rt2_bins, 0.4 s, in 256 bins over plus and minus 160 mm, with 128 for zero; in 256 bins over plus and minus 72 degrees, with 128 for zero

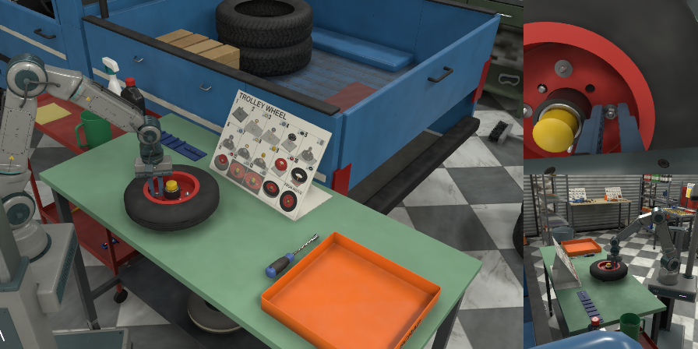R 185 -399 954, 0 0 -100, -7 100 0, 15. Base. Camera -1163 -579 1939, 82 -9 -57, -10 -99 1

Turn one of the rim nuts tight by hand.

0 128 128 128 128 128 217 220 128 128 128
